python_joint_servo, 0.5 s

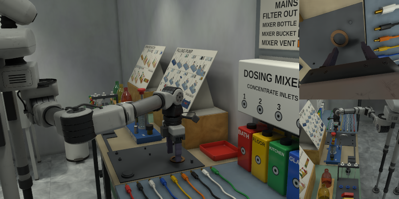R joints 77 93 -86 104 -86 93 -152, 689 -210 40, 0 0 -100, -1 -100 0, 71. Torso joints 548. Base. Camera 316 -1135 485, 29 93 -23, 95 -31 -5
arm.servo_j([1.351, 1.616, -1.506, 1.822, -1.508, 1.619, -2.658])
arm.gripper.move(0.071)
torso.move(0.548)
base.move(0.000, 0.000, 0.000)

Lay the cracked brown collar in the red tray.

arm.servo_j([1.264, 1.618, -1.514, 1.783, -1.510, 1.613, -2.611])
arm.gripper.move(0.077)
